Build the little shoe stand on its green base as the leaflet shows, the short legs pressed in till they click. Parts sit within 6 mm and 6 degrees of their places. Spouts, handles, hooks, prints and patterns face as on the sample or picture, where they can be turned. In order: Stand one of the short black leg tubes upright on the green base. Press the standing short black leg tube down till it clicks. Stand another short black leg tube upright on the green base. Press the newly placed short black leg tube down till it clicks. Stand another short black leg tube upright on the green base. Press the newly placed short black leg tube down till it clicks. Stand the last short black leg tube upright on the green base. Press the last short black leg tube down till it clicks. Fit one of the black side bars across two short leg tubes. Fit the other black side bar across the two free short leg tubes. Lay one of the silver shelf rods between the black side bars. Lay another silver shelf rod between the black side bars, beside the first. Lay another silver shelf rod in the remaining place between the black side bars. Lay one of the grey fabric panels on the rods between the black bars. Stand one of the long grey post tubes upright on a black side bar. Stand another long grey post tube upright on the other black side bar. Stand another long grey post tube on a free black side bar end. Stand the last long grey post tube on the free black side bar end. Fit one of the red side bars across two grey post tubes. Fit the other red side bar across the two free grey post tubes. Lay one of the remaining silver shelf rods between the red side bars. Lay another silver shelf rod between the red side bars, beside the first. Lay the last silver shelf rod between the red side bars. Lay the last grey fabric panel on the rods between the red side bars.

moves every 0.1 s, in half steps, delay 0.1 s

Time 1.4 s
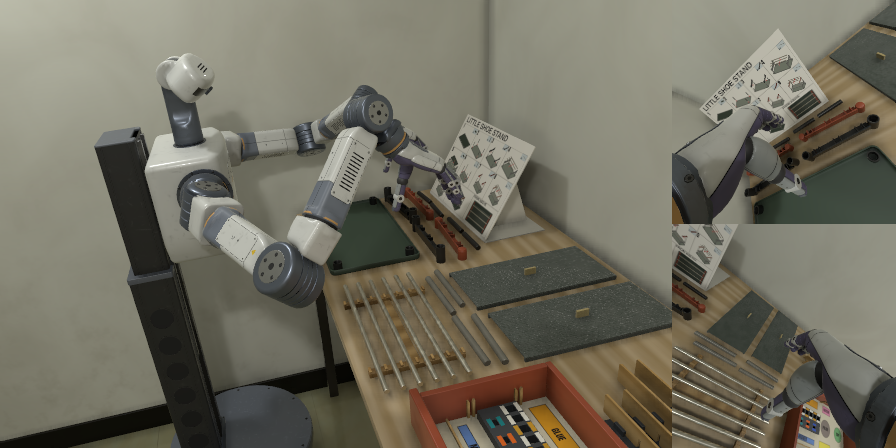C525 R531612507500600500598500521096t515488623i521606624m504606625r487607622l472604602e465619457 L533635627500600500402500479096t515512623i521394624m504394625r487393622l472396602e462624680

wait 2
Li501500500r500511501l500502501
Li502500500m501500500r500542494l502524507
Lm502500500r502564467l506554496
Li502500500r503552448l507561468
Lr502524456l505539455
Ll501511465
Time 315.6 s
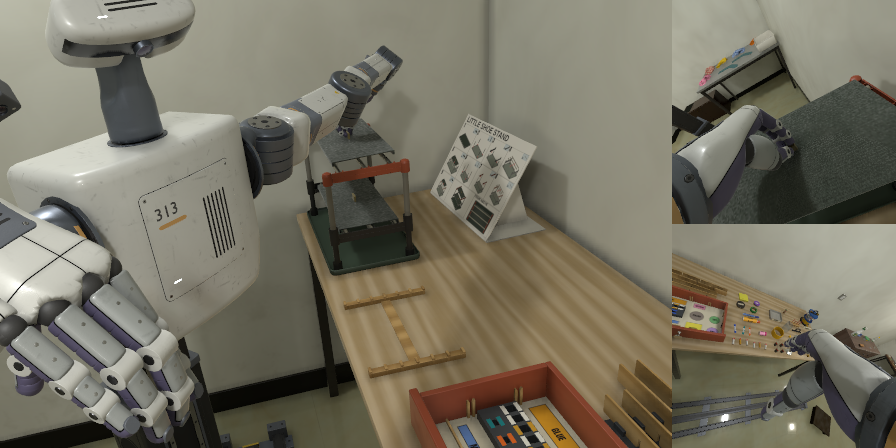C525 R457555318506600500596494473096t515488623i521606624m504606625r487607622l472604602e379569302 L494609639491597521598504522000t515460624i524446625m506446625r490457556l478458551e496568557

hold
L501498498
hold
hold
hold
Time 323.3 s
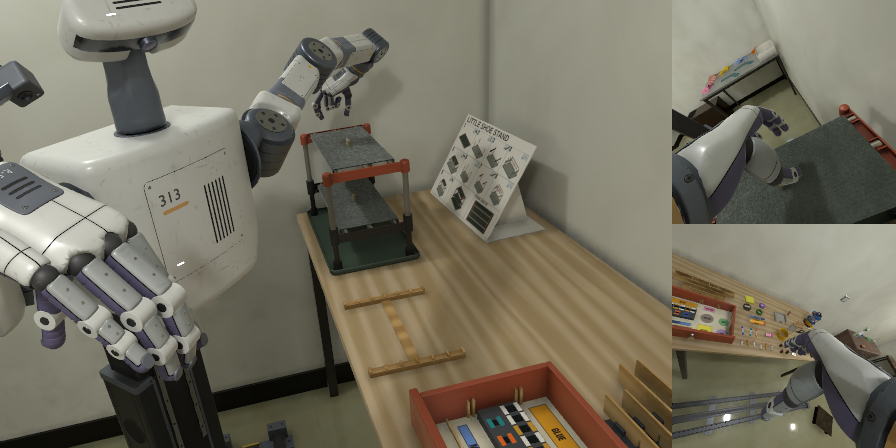C525 R454555330506600500596494473096t515488623i521606624m504606625r487607622l472604602e377569314 L485597650489597519597507521061t515491625i524416625m506415625r490460566l479461559e478551572

L502500501
hold
hold
hold
hold
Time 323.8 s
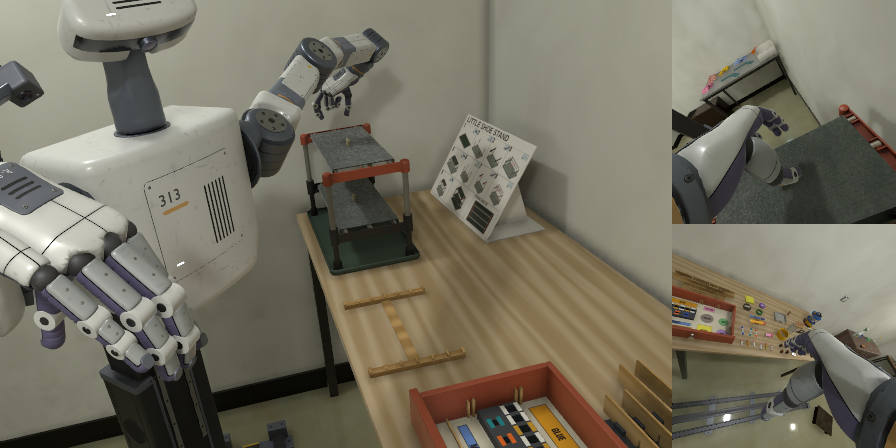C525 R455555330506600500596494473096t515488623i521606624m504606625r487607622l472604602e377569314 L485597650489597520597507521061t515491625i524416625m506415625r490460566l479461559e478551572

hold
hold
hold
hold
hold
hold
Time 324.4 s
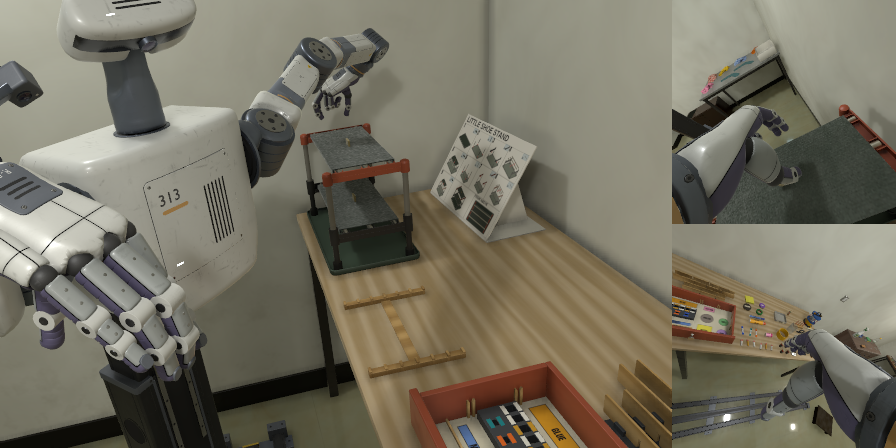C525 R455555330506600500596494473096t515488623i521606624m504606625r487607622l472604602e377569314 L485597650489597520597507521061t515491625i524416625m506415625r490460566l479461559e478551572

hold
hold
hold
hold
hold
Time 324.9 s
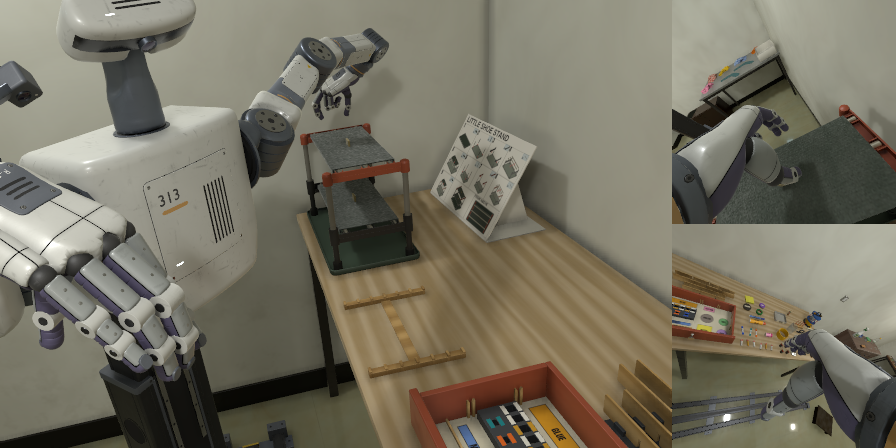C525 R454555330506600500596494473096t515488623i521606624m504606625r487607622l472604602e377569314 L485597650489597520597507521061t515491625i524416625m506415625r490460566l479461559e478551572

done
